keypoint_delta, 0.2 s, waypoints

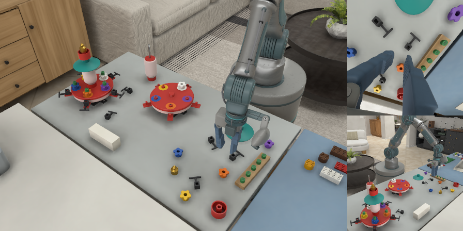R 170 809 728, 0 100 0, 87 0 -49, 28. Base. Camera 1640, -2 67 74, 100 3 0

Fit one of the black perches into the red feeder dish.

R516524510508500512489500488 B500500500
